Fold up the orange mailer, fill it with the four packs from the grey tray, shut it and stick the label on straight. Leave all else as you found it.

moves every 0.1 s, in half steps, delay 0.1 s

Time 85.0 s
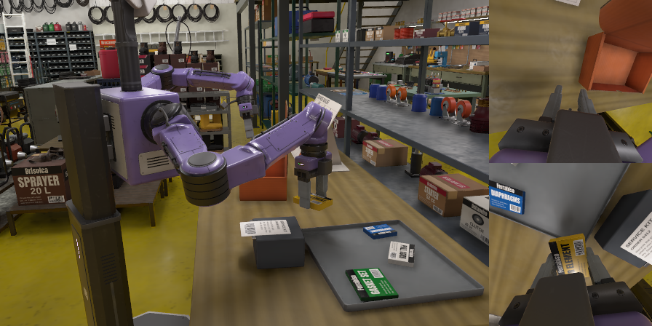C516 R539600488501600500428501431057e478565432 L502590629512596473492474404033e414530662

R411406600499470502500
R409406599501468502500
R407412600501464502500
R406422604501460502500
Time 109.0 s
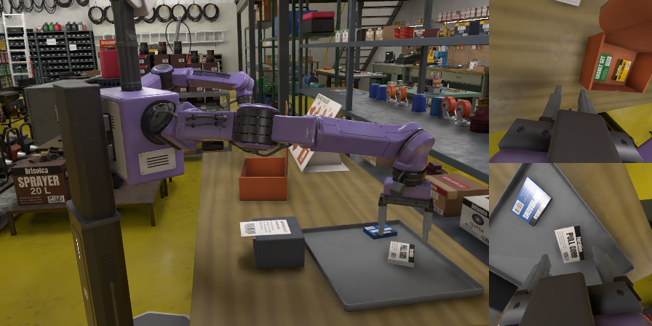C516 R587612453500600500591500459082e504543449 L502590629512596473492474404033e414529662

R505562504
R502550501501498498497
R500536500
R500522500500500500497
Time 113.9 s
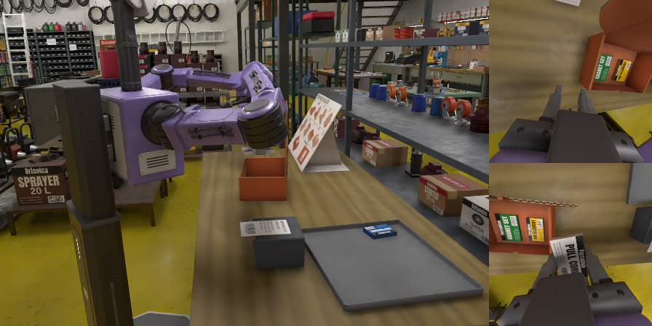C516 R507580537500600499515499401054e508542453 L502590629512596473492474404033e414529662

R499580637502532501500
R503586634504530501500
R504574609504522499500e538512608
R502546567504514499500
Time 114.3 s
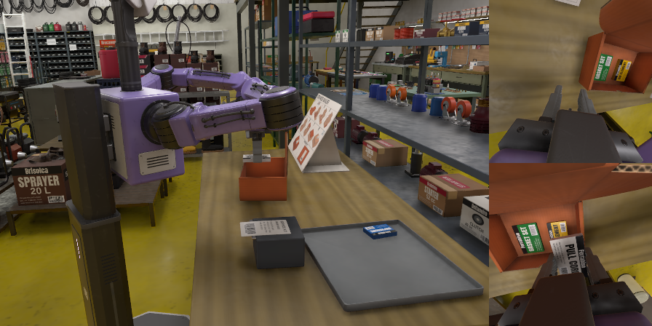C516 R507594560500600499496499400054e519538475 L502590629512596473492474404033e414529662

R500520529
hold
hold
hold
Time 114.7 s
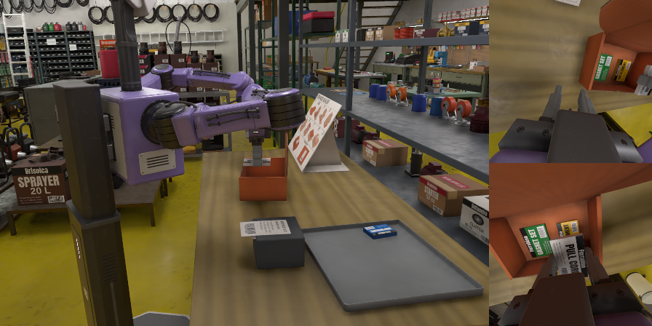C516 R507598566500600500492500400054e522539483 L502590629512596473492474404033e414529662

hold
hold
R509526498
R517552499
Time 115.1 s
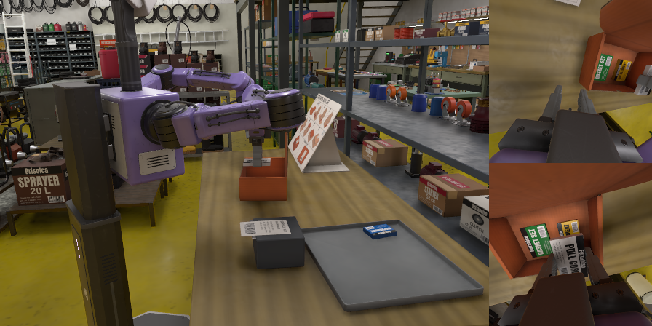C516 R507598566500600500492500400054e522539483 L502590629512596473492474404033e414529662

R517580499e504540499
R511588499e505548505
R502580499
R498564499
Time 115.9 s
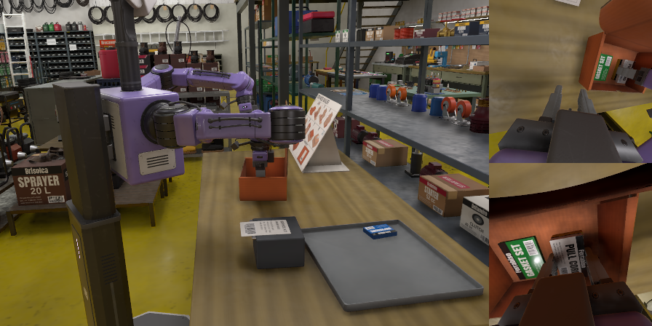C516 R510619566500600500492500400054e523549484 L502590629512596473492474404033e414529662

hold
hold
R500500500500500500512
hold
hold
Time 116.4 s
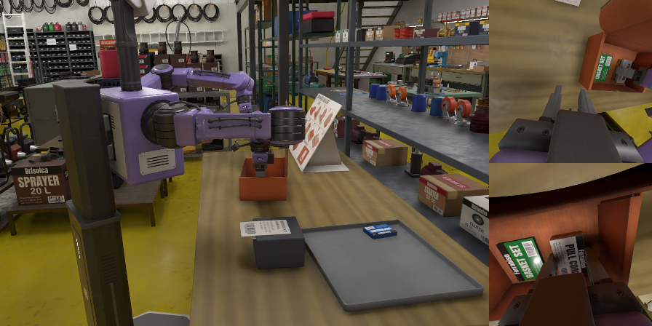C516 R509619566500600500492500400065e523550484 L502590629512596473492474404033e414529662

hold
R500488500
R500470500
R500438500
R500408500e496462493
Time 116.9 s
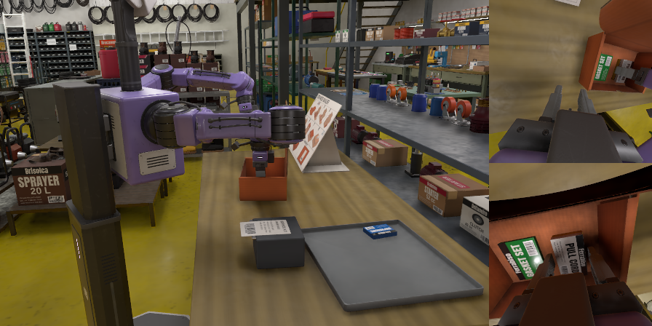C516 R510618566500600500492500400066e523549484 L502590629512596473492474404033e414529662

R498390485e491458481
R496390457e482460453
R493400421e469468418
R494412390e454482391
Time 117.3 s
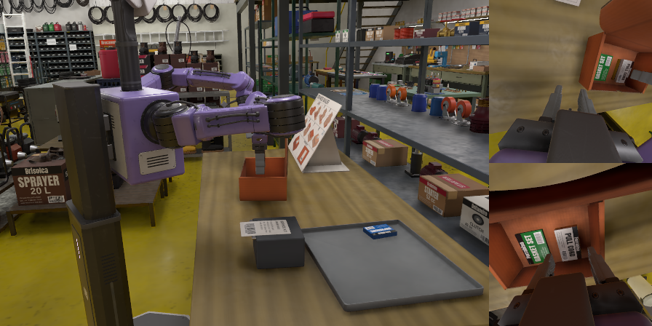C516 R509601564500600501492501400066e522542480 L502590629512596473492474404033e414529662

R495420372e440500375
R501426363
R511436360
R525446360
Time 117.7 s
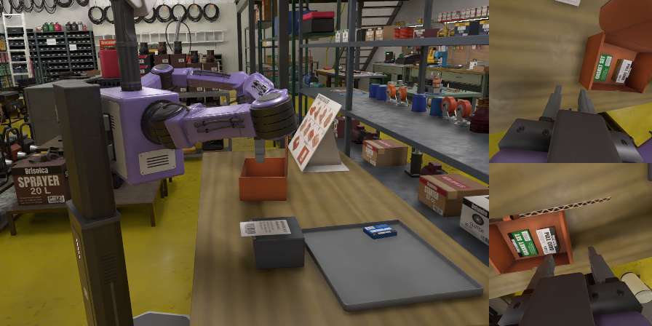C516 R509586544501600501492501400066e512541460 L502590629512596473492474404033e414529662

R545464363498504501500
R566482369498510501500
R585504383498526501500
R597520399498544501500
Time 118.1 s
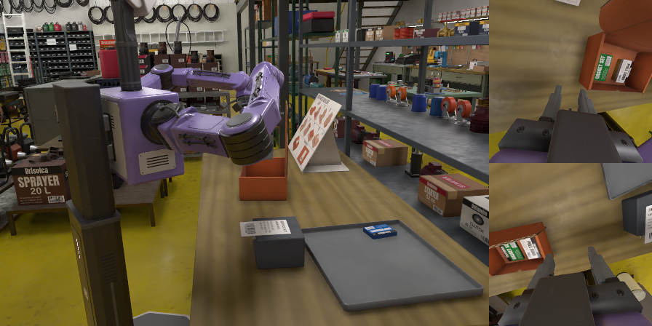C516 R516579521500600502490502400066e497549442 L502590629512596473492474404033e414529662

R607536416496562501500
R612546428496572501500
R618554436498576499500
R623560439498576499500
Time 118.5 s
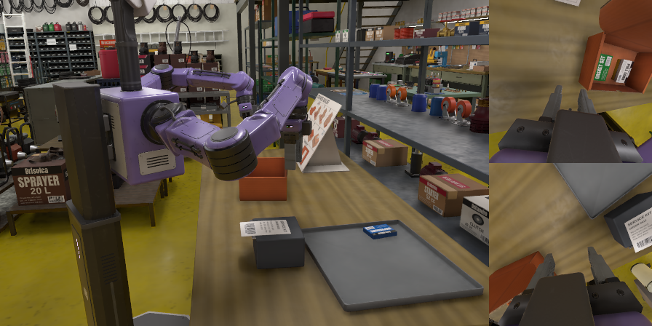C516 R533583505499600501461501408066e491554437 L502590629512596473492474404033e414529662

R627564440498574499500
R630568443498572499500
R632570444499568498500
R634572445499562498500
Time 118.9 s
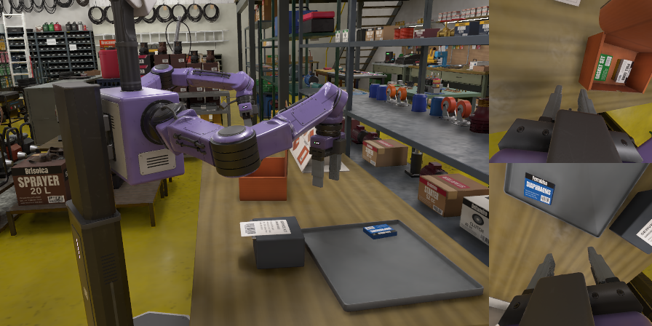C516 R554593496498600501425499433066e494553439 L502590629512596473492474404033e414529662

R632570444497558497500
R632570446497556497500
R609558454497546495500
R568536472499528496500
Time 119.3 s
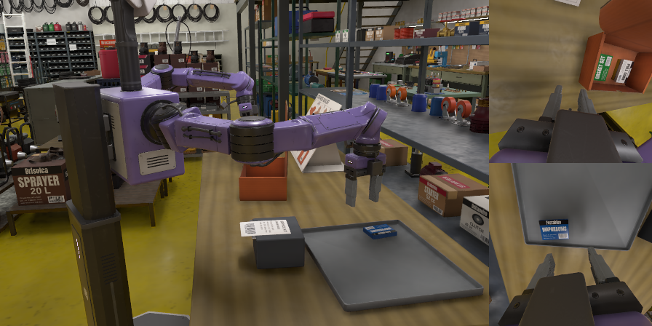C516 R576605487498600501407498464066e503549447 L502590629512596473492474404033e414529662

hold
R508504494
hold
hold
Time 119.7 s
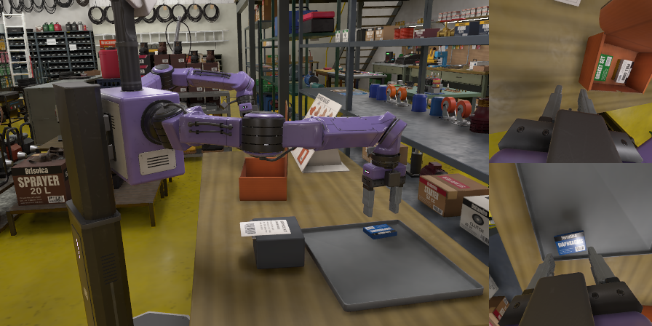C516 R585610484499600501403500475066e507547452 L502590629512596473492474404033e414529662

hold
hold
R499526496500500500518
R498552491500498500500
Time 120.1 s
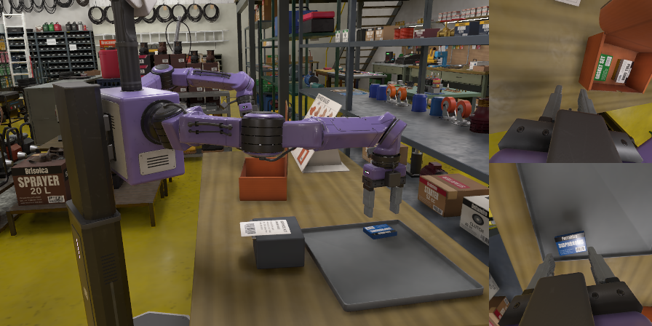C516 R585610483500600500403500475066e507547452 L502590629512596473492474404033e414529662

R498568491
R500564494
R501550498
R500536500
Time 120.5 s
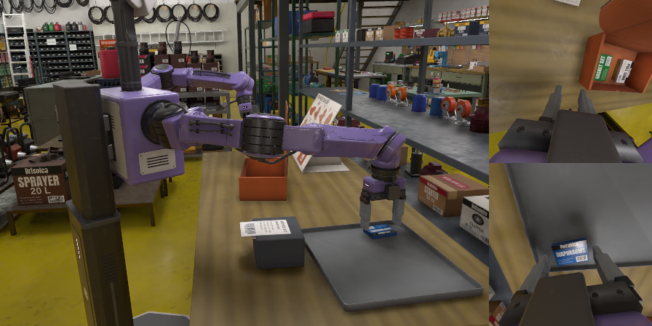C516 R585619482499600500403500475084e508549452 L502590629512596473492474404033e414529662

R499520502
hold
hold
hold
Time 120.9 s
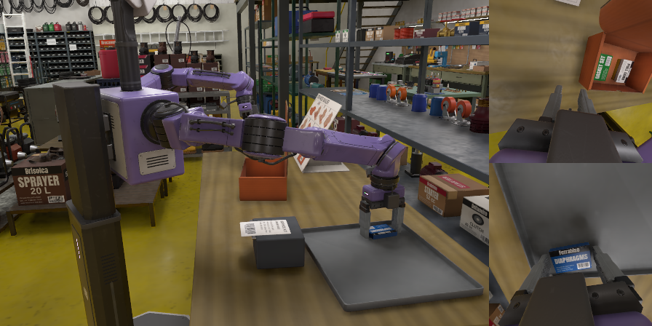C516 R585624482500600500403500474083e508549453 L502589629512596473492474404033e414529662

R500504500500498500497
hold
R500504500500500500497
hold
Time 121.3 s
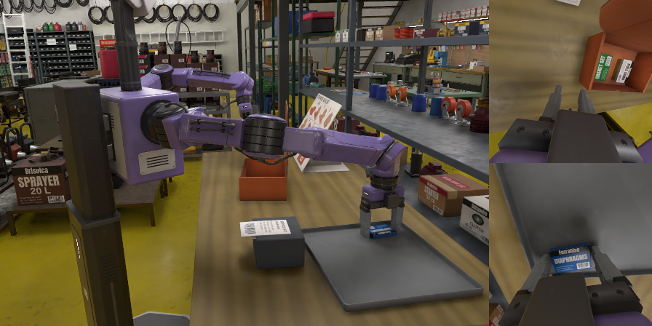C516 R585624482500600500404500474078e508549453 L502590629512596473492474404033e414529662

R500504500500500500497
hold
R500504500500500500497
hold
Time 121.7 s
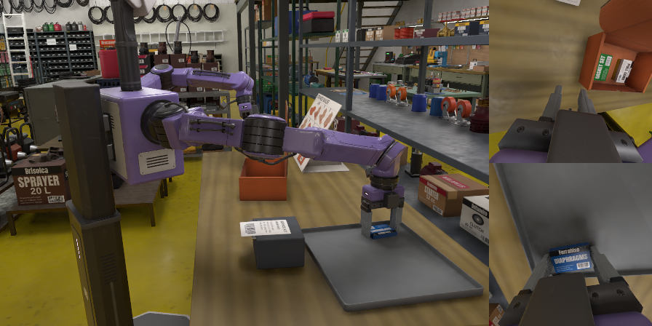C516 R585624482500600500404500474072e508549453 L502590629512596473492474404033e414529662

R500504500500500500497
hold
R500504500500500500497
hold
R500502500
R500486500
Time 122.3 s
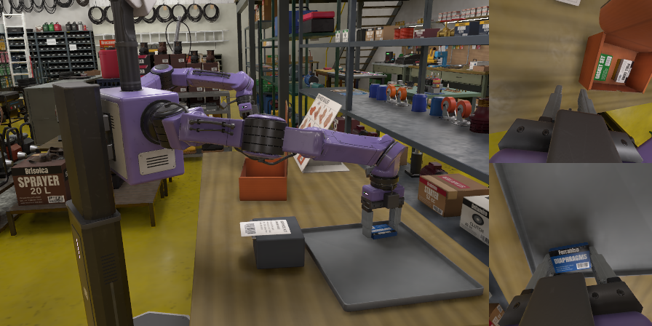C516 R585624482500600500404500474069e508549453 L502590629512596473492474404033e414529662

R498464501
R479438507500492500500
R454420514500484500500
R418416525500472500500
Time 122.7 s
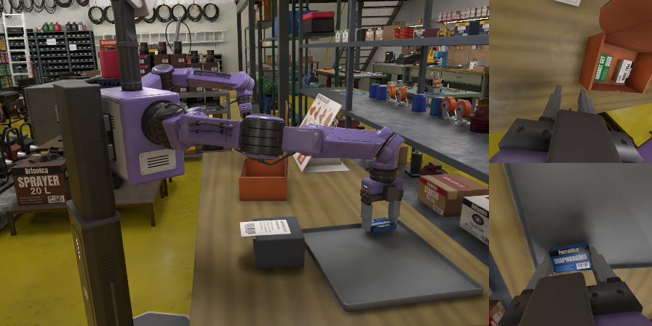C516 R583617483500600500404500472069e507549452 L502590629512596473492474404033e414529662

R391416533500462500500
R372418541500452500500
R367418545499448502500
R365418549499444502500e448520462
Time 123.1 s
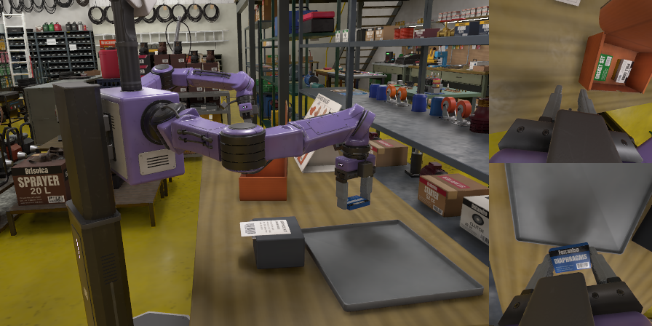C516 R565603488501600500413501451069e497552442 L502590629512596473492474404033e414529662

R367418552499442502500e460510474
R368420554499438502500
R369422558499436502500
R373424568499432504500
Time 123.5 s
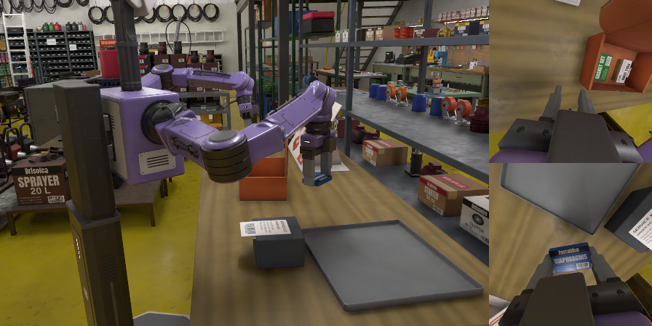C516 R542589497501600501435501424069e489555436 L502590629512596473492474404033e414529662

R377428575499428504500
R382434587499424502500
R389444597499426502500
R400456611499444502500
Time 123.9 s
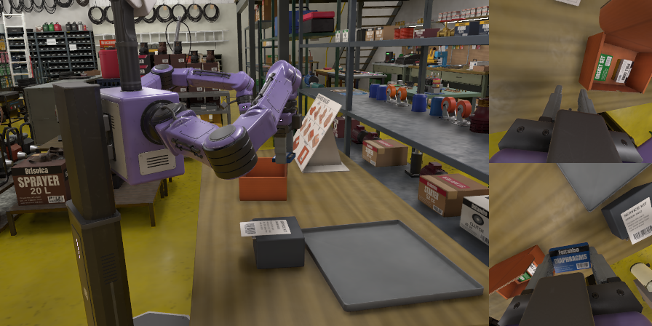C516 R522577510501600500472501404069e490553437 L502590629512596473492474404033e414529662

R413470623499464504500
R430488638
R445506649
R462526656e588448635
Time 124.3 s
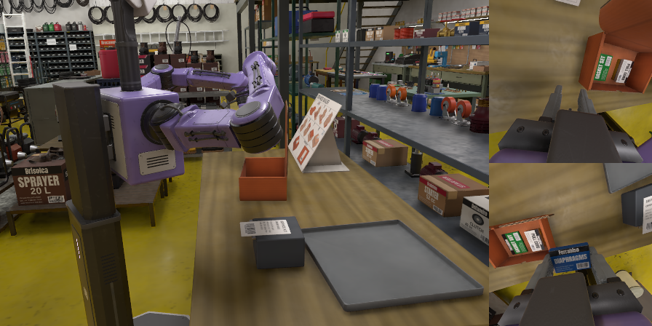C516 R508572531500600499492499400069e504543449 L502590629512596473492474404033e414529662

R476542657e578466643
R489554655e566488648
R500564652e552504646
R510572648e540522644
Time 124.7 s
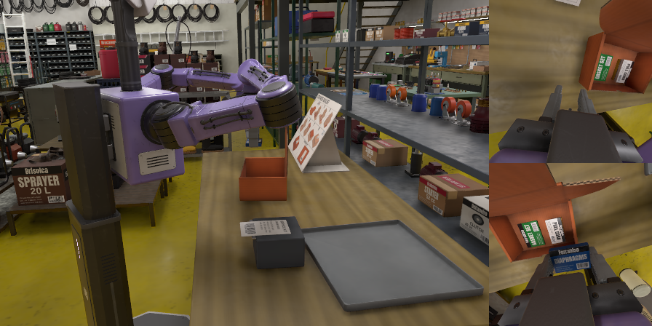C516 R504579557500600499492499400069e518535473 L502590629512596473492474404033e414529662

R517578646
R522582643
R522580633e506544624
R515560594
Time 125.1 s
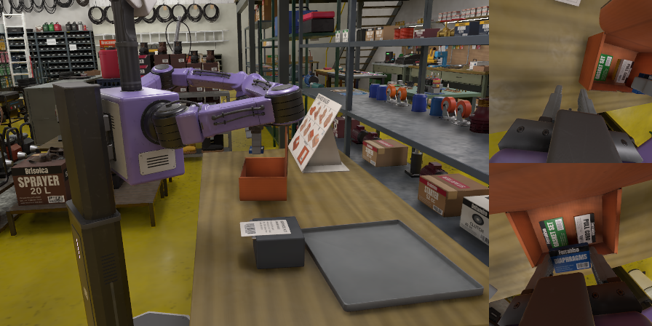C516 R507592582499600499492499400069e524539497 L502590629512596473492474404033e414529662

R507532550
R501510517
hold
hold
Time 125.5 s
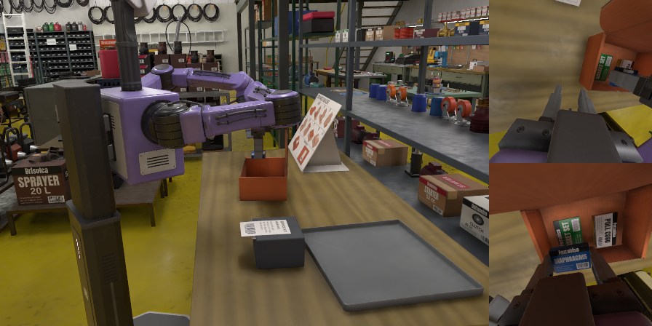C516 R509598591500600500492499400069e524543508 L502590629512596473492474404033e414529662

hold
Re498482501
Re491444502
Re482410505
